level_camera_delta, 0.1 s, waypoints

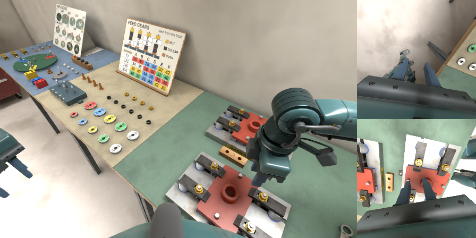R 194 399 219, 1 100 0, -25 0 -97, 30. L -371 375 187, 0 100 0, 47 -1 88, 41. Base. Camera 1407, 0 69 72, 100 0 0

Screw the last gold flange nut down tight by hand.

R596495504500493501500 L500500501500499501500 B500500500
